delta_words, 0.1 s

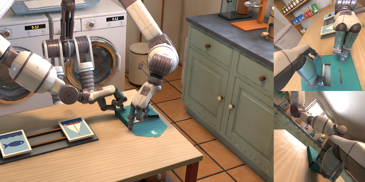R -33 896 1505, 66 75 2, 71 -64 30, 0, tips 30 54 100, 25 62 154, 8 54 93. L 49 908 1443, 2 99 12, 53 -12 84, 51, tips 22 -17 152, 29 -123 155, 9 -54 83. Base. Camera 937, 2 47 88, 100 -4 0

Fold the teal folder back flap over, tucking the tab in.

R right 0t500501499i499503501m500500500 L right 6 up 1 tipaway 1 close 1t499499501i500500500m500500500 B500500500
